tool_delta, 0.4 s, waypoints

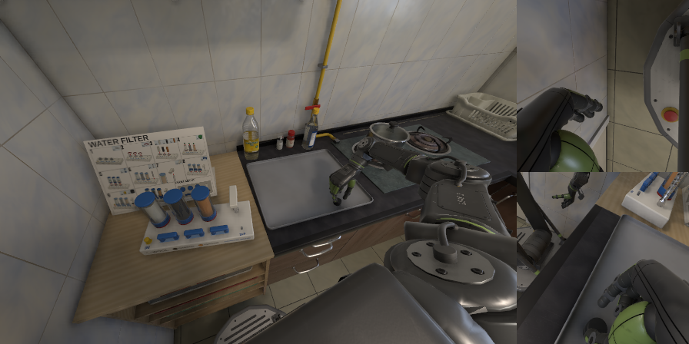R 334 573 422, 8 96 -26, -96 0 -30, 16, tips 15 25 124, 15 69 126, 6 43 75, -10 40 66, -21 39 60. L -237 948 -184, 54 61 -59, 70 -71 -10, 96, tips 15 12 123, 21 -106 124, 4 -106 125, -13 -107 122, -28 -104 102. Base. Head -25 45. Camera 1444, 0 71 71, 100 0 0

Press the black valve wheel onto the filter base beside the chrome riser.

R489496516500500500514t500490500i500509500m500501499r500500500l500500500 L500500500 B500500500 E501500
